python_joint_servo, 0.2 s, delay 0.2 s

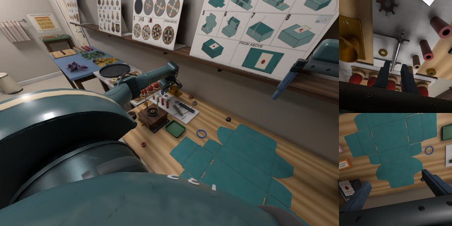R joints 120 17 -96 81 -62 97 -115, 455 -37 364, 0 0 -100, 0 100 0, 110. L joints 64 47 -59 48 -132 85 -92, 557 558 73, 2 37 -93, -100 1 -2, 25. Torso joints 442. Base. Head 44 44. Camera 89 56 533, 52 49 -70, 69 -72 0
right.servo_j([2.096, 0.289, -1.681, 1.421, -1.079, 1.689, -2.008])
right.gripper.move(0.110)
left.servo_j([1.120, 0.824, -1.024, 0.838, -2.306, 1.480, -1.607])
left.gripper.move(0.025)
torso.move(0.442)
base.move(0.000, 0.000, 0.000)
head.move(0.764, 0.774)

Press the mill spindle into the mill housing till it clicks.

right.servo_j([2.096, 0.289, -1.681, 1.419, -1.079, 1.690, -2.009])
left.servo_j([1.110, 0.795, -1.032, 0.788, -2.314, 1.446, -1.600])
